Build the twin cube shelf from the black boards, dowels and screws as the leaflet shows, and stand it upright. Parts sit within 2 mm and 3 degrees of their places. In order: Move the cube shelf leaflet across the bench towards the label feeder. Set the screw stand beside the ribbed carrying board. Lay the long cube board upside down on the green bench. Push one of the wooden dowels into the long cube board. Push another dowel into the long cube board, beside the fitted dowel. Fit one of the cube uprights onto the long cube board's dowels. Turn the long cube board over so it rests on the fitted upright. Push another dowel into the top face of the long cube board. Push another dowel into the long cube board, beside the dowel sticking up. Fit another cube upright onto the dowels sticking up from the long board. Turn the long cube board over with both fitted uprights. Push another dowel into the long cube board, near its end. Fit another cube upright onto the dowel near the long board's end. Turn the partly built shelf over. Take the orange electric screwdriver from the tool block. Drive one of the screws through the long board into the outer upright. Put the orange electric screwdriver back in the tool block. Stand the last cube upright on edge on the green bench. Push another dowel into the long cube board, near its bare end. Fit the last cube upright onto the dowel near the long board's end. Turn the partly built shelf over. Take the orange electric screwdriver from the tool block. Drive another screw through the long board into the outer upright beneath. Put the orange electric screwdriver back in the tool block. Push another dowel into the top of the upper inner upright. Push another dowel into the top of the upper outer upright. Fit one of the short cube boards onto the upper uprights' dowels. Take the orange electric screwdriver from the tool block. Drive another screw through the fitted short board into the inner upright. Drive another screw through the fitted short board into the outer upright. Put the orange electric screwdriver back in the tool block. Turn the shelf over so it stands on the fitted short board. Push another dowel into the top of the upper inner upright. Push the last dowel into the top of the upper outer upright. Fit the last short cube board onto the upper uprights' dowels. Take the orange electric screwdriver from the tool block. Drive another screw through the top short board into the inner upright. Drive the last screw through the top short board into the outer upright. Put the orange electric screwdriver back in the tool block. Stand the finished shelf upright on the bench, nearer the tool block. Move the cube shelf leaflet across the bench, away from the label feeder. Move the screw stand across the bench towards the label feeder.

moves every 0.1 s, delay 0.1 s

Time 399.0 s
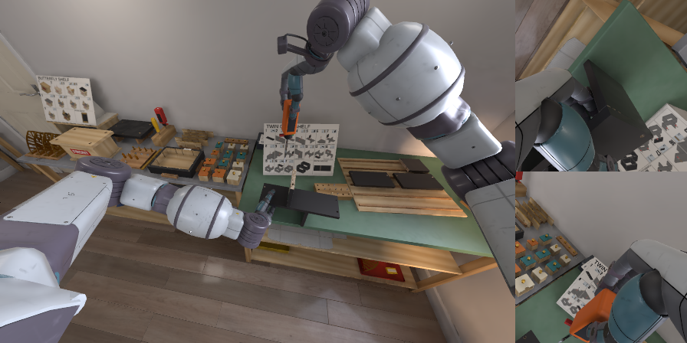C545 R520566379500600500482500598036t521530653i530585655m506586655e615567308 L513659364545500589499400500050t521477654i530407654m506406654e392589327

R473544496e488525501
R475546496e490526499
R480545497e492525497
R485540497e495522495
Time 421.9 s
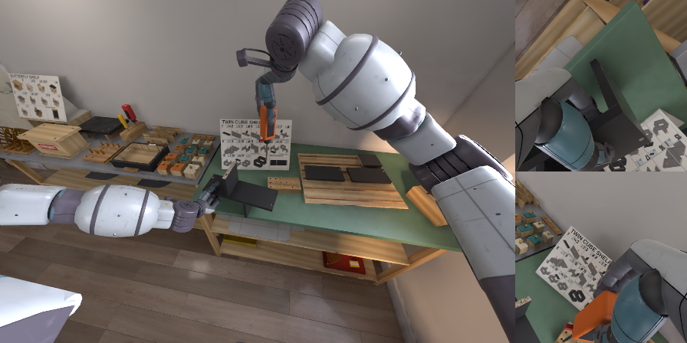C545 R504566378500600502482498598035t511530652i531582654m507588655e604567316 L449659379535499594500400499010t522460653i529430655m506430654e347569297

L496501501 B500495500
L497500501 B500496500
L498501501
L499501501 B500499500
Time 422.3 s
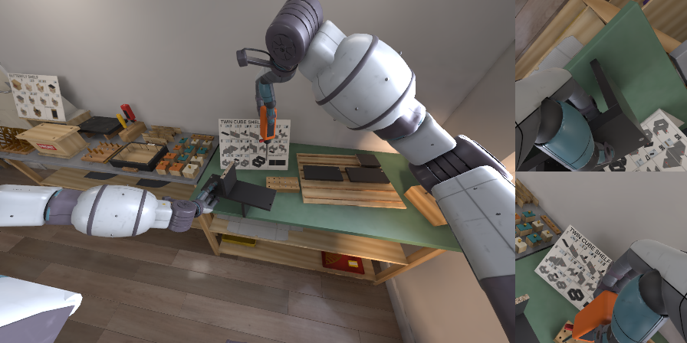C545 R504566378500600502482498598035t511530652i531582654m507588655e604567315 L447659380535499594500400499010t522460654i529430655m506430654e347569296

hold
hold
hold
R506500500 L500500500
R513502499
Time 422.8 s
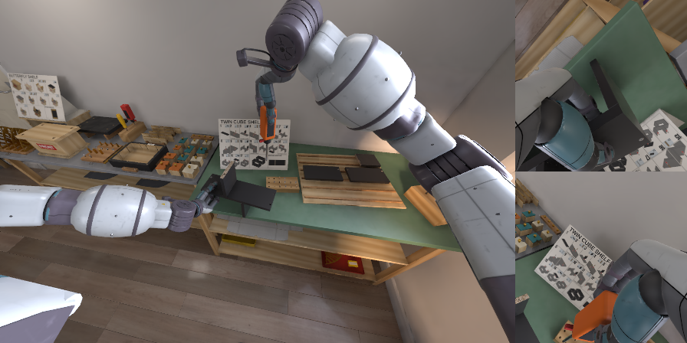C545 R504566378500600502482498598035t511530652i531582654m507588655e604567315 L447659380535499594500400499010t522460654i529430655m506430654e347569295

R526505498500501500500 Lt503484495m501505498
R537507497
R547509496500501500500
R552510496500502500500
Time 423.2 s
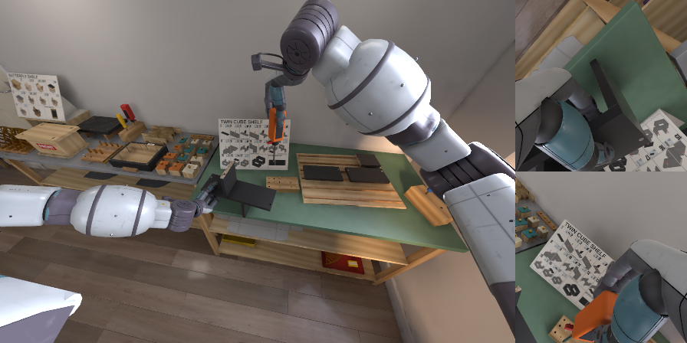C545 R514568378501600502483498598035t511530652i531582654m507588655e612569310 L447659380535499594500400500010t522460653i529430655m506430654e347568295

R554510496e540507467
R553511495500502500500e539505465
R554511495e537505463
R554511495499502500500e535505462
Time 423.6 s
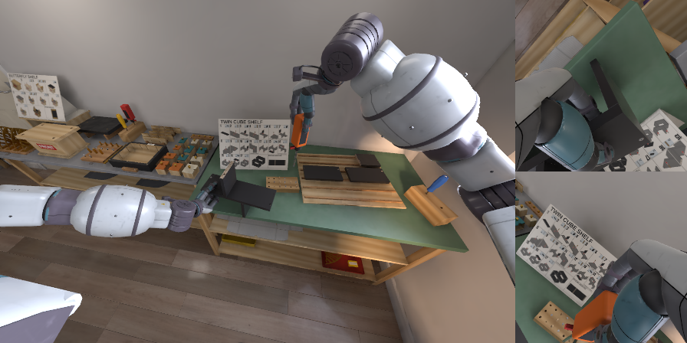C545 R535573376500600503485497599035t511530652i531582654m507588655e627573297 L447659380535500594500400500010t522460653i529430655m506430654e346568295

R554511496e533503462
R554511496
R554511495500502500500
R554510495
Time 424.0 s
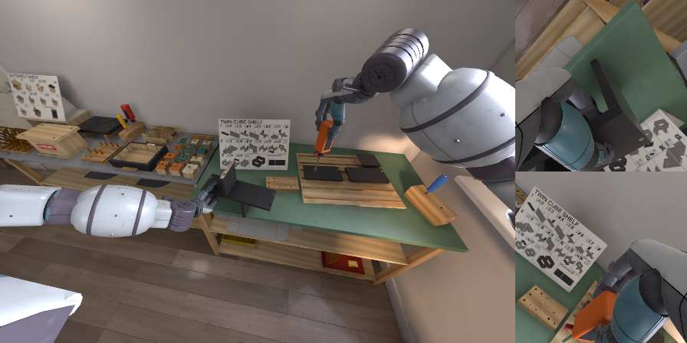C545 R557578374500600502487498599035t511530652i531582654m507588655e641575281 L447659380535500594500400500010t522460653i529430655m506430654e346569295

R553511495500502499500
R554511496500502499500
R554511496500502500500
R554511495e521493460
